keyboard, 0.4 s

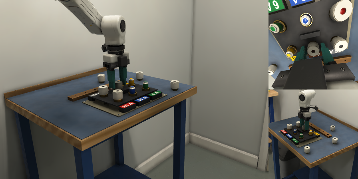R -77 315 1002, 0 100 0, -71 0 -70, 47. Base. Camera 373, -1 32 95, 100 3 0

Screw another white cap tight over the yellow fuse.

> a9 r31 w18 q11 z3
